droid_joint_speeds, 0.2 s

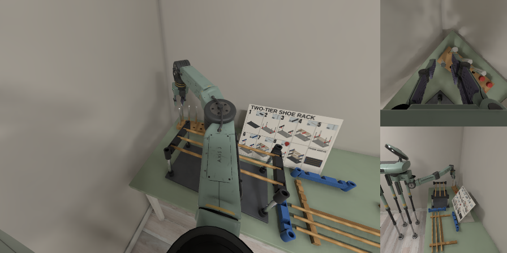R joints -3 104 -92 43 -81 79 5, 901 350 218, 25 23 -94, 67 -74 0, 36. Torso joints 604. Base. Camera 236 29 624, 72 26 -64, 34 -94 0

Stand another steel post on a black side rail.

[0.07, -0.11, -0.04, 0.15, -0.05, -0.13, 0.07, 0.70, 0.000, 0.000, 0.000, 0.00]
